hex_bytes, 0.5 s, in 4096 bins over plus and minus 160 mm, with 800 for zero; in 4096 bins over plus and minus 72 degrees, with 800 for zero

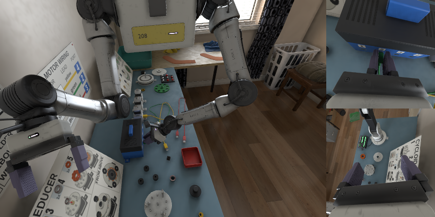R -229 295 145, 35 66 -67, -92 9 -39, 94. L -118 657 508, -79 61 -9, -11 0 99, 15. Base. Camera 1480, -3 66 75, 100 5 0

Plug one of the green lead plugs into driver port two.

8008008008008008000007DD7FE7D07F77FF801FFF800800800
